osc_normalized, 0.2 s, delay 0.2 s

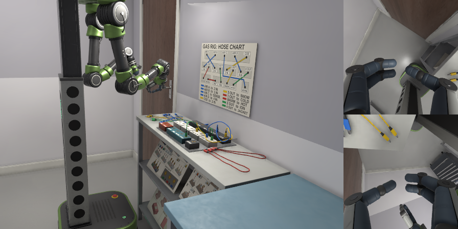R 416 125 1026, -43 46 -78, -89 -37 27, 16, tips 0 -17 129, 12 16 131, -12 16 130. L 356 338 1060, 10 33 -94, 49 -84 -24, 17, tips 0 17 129, 12 -16 131, -12 -16 131. Base. Camera -228 -1627 1334, 41 88 -24, 91 -41 3

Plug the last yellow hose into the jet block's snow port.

[-0.005, 0.003, -0.260, 0.000, 0.000, 0.000, 0.74, 0.000, 0.000, 0.000, 0.000, 0.000, 0.000, 0.000, 0.000, 0.000, 0.000, 0.000, 0.000, 0.000, 0.000, 0.000, 0.74, 0.000, 0.000, 0.000, 0.000, 0.000, 0.000, 0.000, 0.000, 0.000, 0.000, 0.000, 0.000]
